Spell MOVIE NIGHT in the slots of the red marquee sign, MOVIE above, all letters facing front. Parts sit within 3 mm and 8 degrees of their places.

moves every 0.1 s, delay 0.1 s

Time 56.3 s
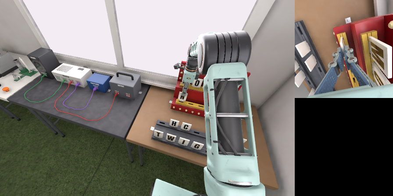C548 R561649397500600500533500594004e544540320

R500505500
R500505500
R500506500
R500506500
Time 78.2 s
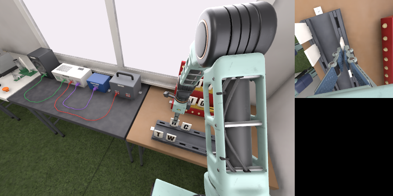C548 R544664358500600500533500594004e536524306

R522466512e507490489
R535471515e512495495
R543478514e518499499
R548483512e520501502
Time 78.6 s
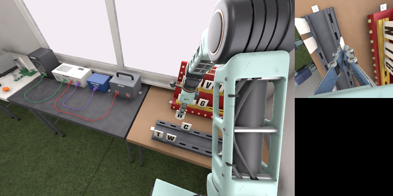C548 R554650363500600500533500594004e539520301

R550487509e521503504
R550490508e521505505
R551493509e521508507
R552495511
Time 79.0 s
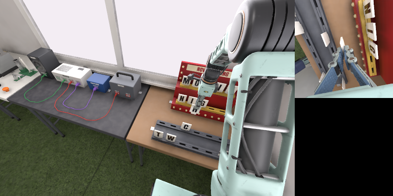C548 R575643367499600500533501594004e549521302

R551498513
R549501515
R541506519
R532511521
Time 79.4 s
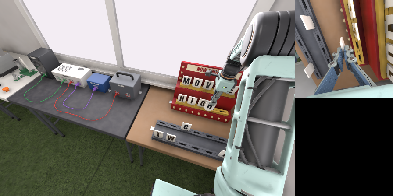C548 R598642373499600499533501594004e560528308

R519512518
R509511514
R503506507
R500502502
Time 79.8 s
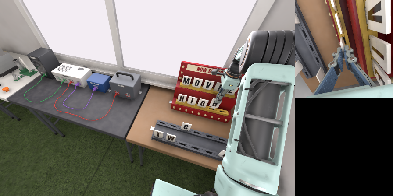C548 R608647380499600499533501594004e566537314

hold
hold
hold
R500502500
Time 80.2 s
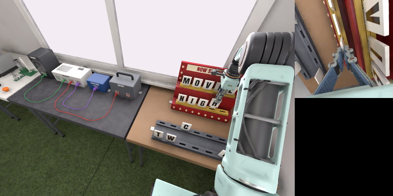C548 R608647381500600500533500594004e566538315

R499505500
R499506501
R500506501
R500505500
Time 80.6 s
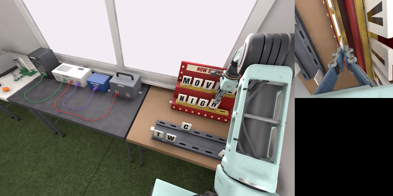C548 R608649381500600500533500594004e567539315

R500506500
R500506500
R500506500
R500506500
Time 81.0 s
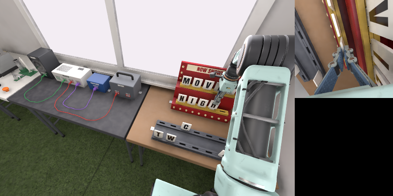C548 R608652381500600500533500594004e567540316

R500506500
R500504500
hold
hold
R500502500500500500514
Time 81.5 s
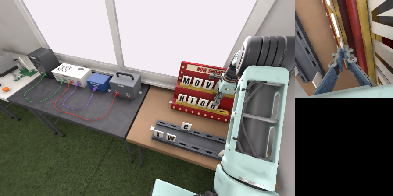C547 R608653381500600500533500594004e567541317

hold
hold
hold
R500494500
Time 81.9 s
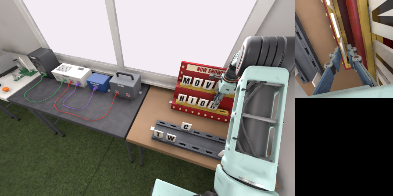C548 R608654381500600500533500594020e567541317

R500487500
R497478499e493489494
R490471496e488483490
R478472490e483476485
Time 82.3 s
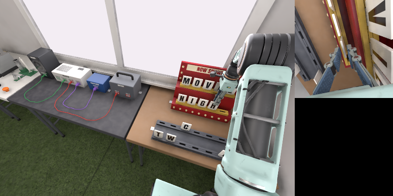C548 R607649381500600500533500594020e566538315

R464483482
R454494478
R450499477
R451502477
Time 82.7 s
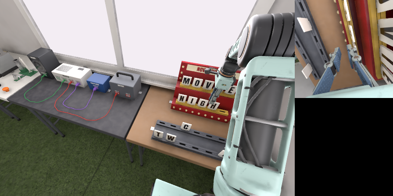C548 R593641374500600500533500594020e557527307

R451504477
R451505477
R452505477
R451507477
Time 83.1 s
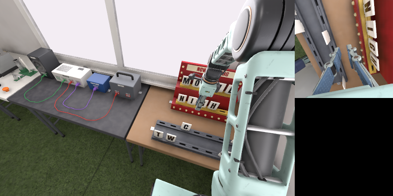C548 R571642364501600500533499594020e547518299

R452508478
R452510478
R452511477500500501500e480495489
R453512477
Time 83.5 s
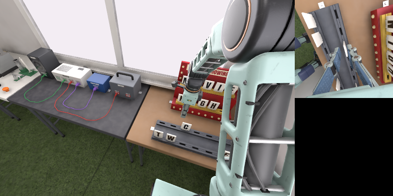C548 R549646354501600500533500594020e538514293

R453513478
R456516480
R461518482
R470518486
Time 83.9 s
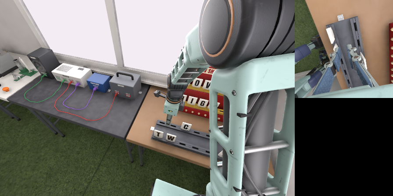C548 R529652345500600500533499594020e530514290

R482516492
R491512496
R497505498
hold
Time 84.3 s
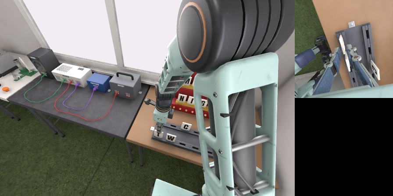C548 R520659340500600500533500594020e525516292

hold
hold
R500504500
R500509500
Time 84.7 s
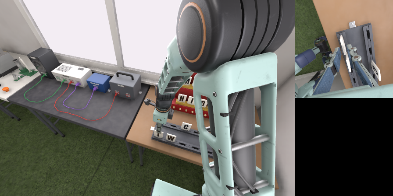C548 R519659340500600500533500594020e525516292

R500514499
R500516499
R500515500
R500510500
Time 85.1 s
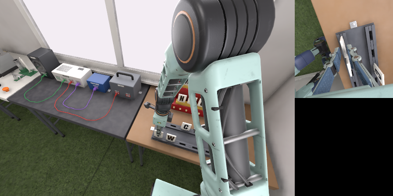C548 R519665340500600500533500594020e524519296

R500505500
hold
hold
R500500500500500500480
hold
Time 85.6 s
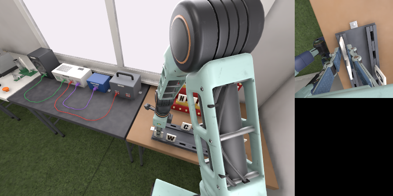C548 R519667340500600500533500594020e524520298

hold
hold
hold
hold
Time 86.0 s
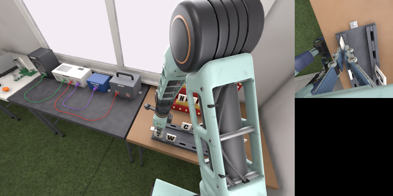C548 R519667340500600500533500594005e524520298

R500498500
R500492500
R500484500
R501473501
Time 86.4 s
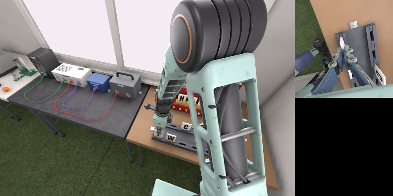C548 R520666340500600500533500594004e524520297

R504464503
R515461507e511484476
R527462510e514487480
R538470512
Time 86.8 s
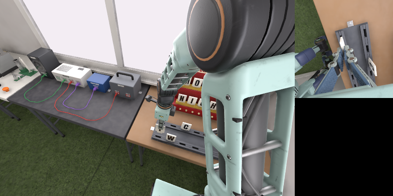C548 R523651341500600501533500594004e528513287

R545479513
R549486513
R550490513
R550493512
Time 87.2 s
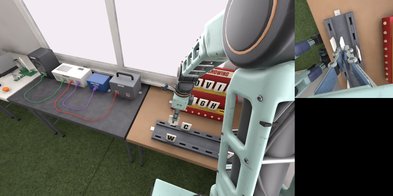C548 R541641347499600500533500594004e536510284

R550495512
R551497513
R551498513
R551499513e515510517
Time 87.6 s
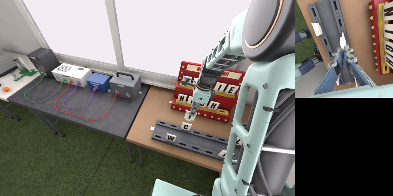C548 R564638352499600500533500594004e544512289

R552500513500500499500
R551502514
R551503514
R550504515
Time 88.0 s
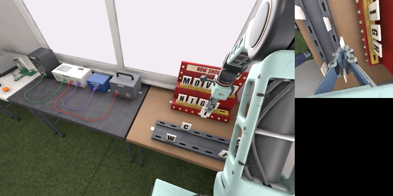C548 R586638358499600499533501594004e552517296

R549505517
R547506519
R546508520
R540511522
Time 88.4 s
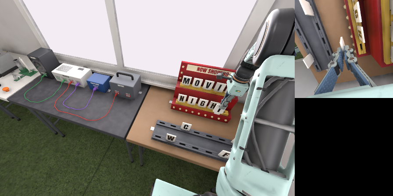C548 R608640365499600499533501594004e563526305

R531513522
R519512518
R509510513e504516511
R503506507
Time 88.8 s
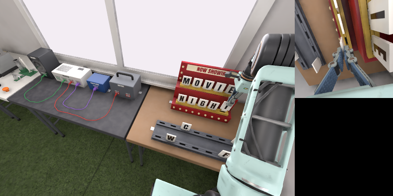C548 R622646374499600499533501594004e573539312

hold
hold
hold
hold
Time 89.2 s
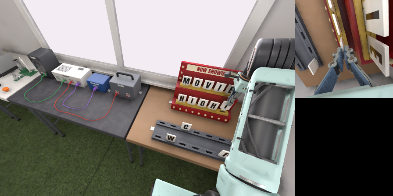C548 R623647376500600500533500594004e573541314

R500502500
R500504499
R501506499
R501506500
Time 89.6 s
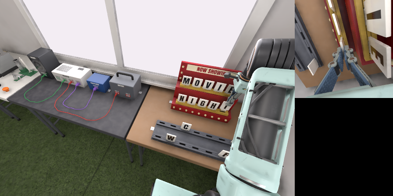C548 R623648375500600500533500594004e573541314

R500506500
R500505500
R500505500
R500506500
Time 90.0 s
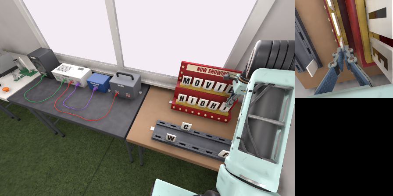C548 R623651376500600500533500594004e573542315

R500506500
R500505500
R500504500
R500503500
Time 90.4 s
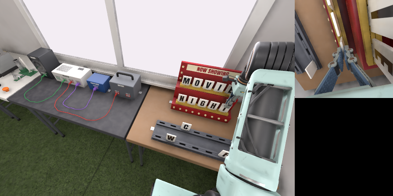C548 R623653376500600500533500594004e574543316

hold
hold
R500501500500500500514
hold
hold
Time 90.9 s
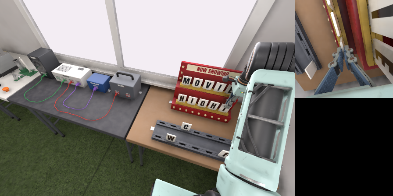C548 R623654376499600500533500594008e574543316

hold
hold
hold
R500496500
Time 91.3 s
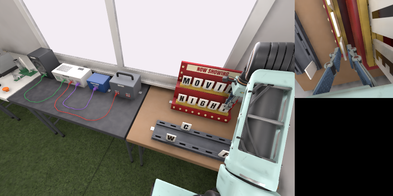C548 R623654376499600500533500594020e574543316

R500488500
R500477499
R499467497
R496464488
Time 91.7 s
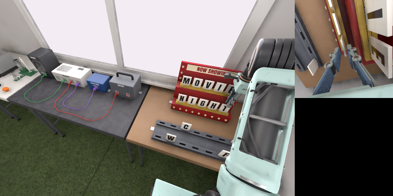C548 R623647375500600500533500594020e573541314

R492465475
R488470464
R486477458
R485483458499500500520e482470471
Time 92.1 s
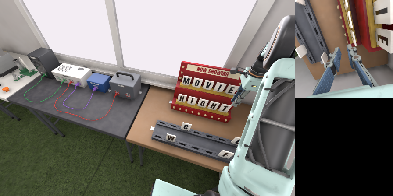C548 R619632363500600501533499594020e569527304

R486486461
R488490467499500501537
R492494476
R496497486
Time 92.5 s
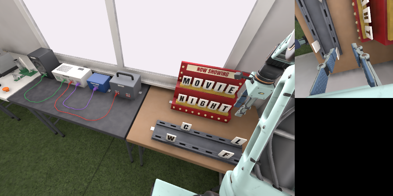C547 R613627347500600501533499594054e562516291

R498499495499500500500
hold
hold
hold
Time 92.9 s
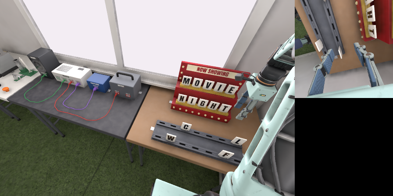C548 R613626345500600500533500594060e561514288

hold
hold
hold
hold
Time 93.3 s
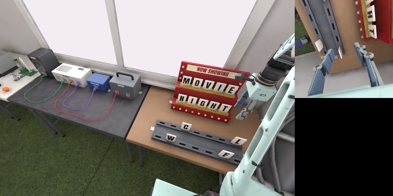C548 R613626345500600500533500594060e561514289

hold
hold
hold
hold
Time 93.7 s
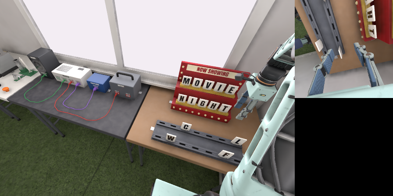C548 R613626345500600500533500594060e561514289

done
